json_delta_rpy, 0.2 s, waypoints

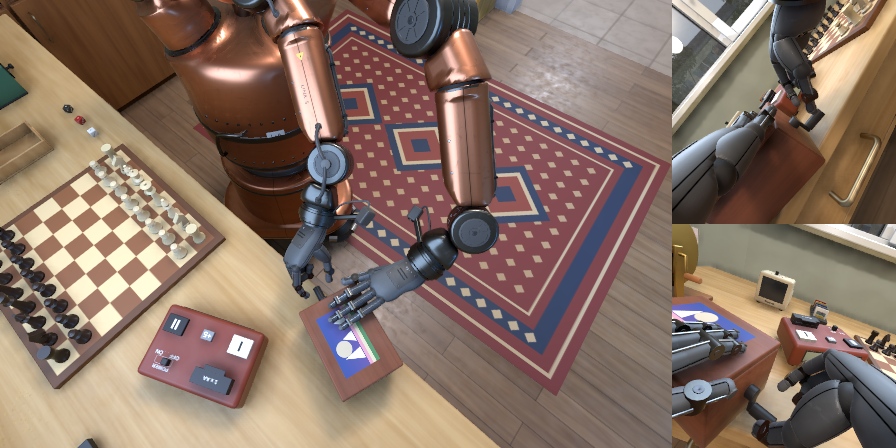R 598 164 804, 46 25 -85, 61 -79 9, 23, tips 13 15 105, 12 64 105, 5 36 63, -8 34 56. L 617 260 788, 16 -28 -95, -47 82 -32, 30, tips 47 -87 62, 23 -124 74, 3 -135 78, -15 -126 76. Camera 787 212 1411, -46 -2 -89, 0 100 -2

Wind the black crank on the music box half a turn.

{"right": {"position": {"x": 2.5, "y": 0.3, "z": -5.9}, "rotation": {"roll": 0.0, "pitch": 0.1, "yaw": 0.0}, "grip": 0.24, "thumb": {"thumb_x": 0.0, "thumb_y": 5.0, "thumb_z": 0.0}, "index": {"index_x": 0.0, "index_y": -5.0, "index_z": 0.0}, "middle": {"middle_x": 0.0, "middle_y": 0.2, "middle_z": -0.1}, "ring": {"ring_x": -0.6, "ring_y": 0.0, "ring_z": -0.4}}, "left": {"position": {"x": -3.0, "y": 1.2, "z": -11.3}, "rotation": {"roll": 1.8, "pitch": 1.8, "yaw": 0.4}, "grip": 0.17, "thumb": {"thumb_x": -1.2, "thumb_y": 0.0, "thumb_z": 0.5}, "index": {"index_x": 1.0, "index_y": 7.4, "index_z": 9.7}, "middle": {"middle_x": 2.0, "middle_y": 16.4, "middle_z": 17.7}, "ring": {"ring_x": 1.0, "ring_y": 11.5, "ring_z": 12.7}}}
